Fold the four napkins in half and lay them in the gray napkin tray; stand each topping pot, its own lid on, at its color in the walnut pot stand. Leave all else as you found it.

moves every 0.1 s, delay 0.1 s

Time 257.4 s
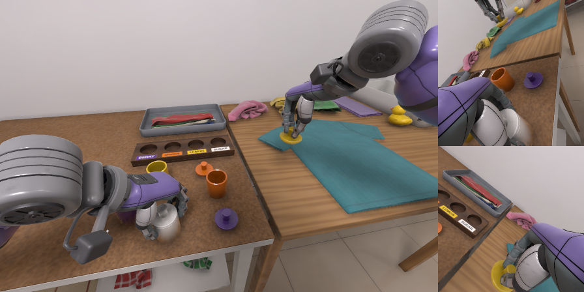C535 R543552348500600503476497597008t516534624i522557626m505556626r488551622e609530284 L474579306501600501438502422046t515486624i521426625m504424625r488429622e390546259 E489535

Lt500485498i500509498m500506499r500501500
Li500510498r500502500
hold
hold
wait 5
L500496500
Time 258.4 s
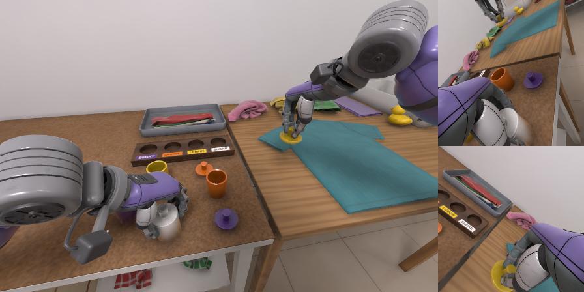C535 R543552348500600503476497597008t516534624i522557626m505556626r488551622e609530284 L474579306501600501438502422044t515485624i522427625m504424625r488431622e390547259 E489535

L500491500
L500486500e499489502
L500484501
L500482501
L500482502
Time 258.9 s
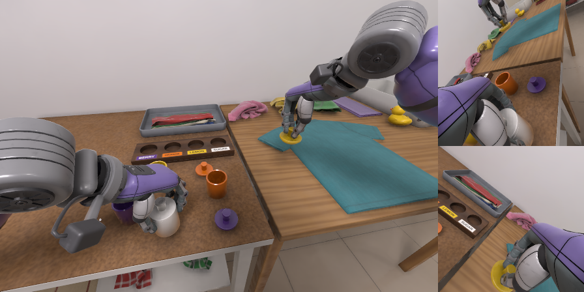C535 R543552348500600503476497597008t516534624i522557626m505556626r488551622e609530284 L474574306501600501438502422044t515485624i522427625m504424625r488431622e390543260 E489535

L500482505500498500500
L501481510500497500500
L502481515500497500500
L503482520500496500500
L505485524500496500500
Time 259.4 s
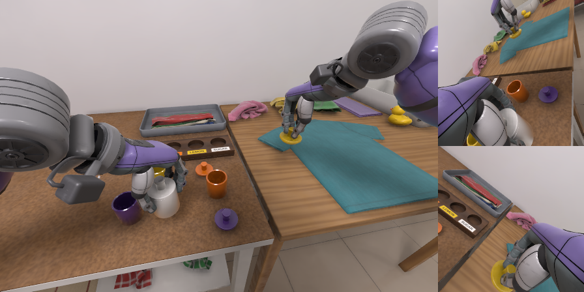C535 R543552348500600503476497597008t516534624i522557626m505556626r488551622e609530284 L474564312501600501441502419044t515485624i522427625m504424625r488431622e392539264 E489535

L506488526500496500500
L507492527500496500500
L508495527501495500500
L509496528501495500500
L510496529500495500500e517493516
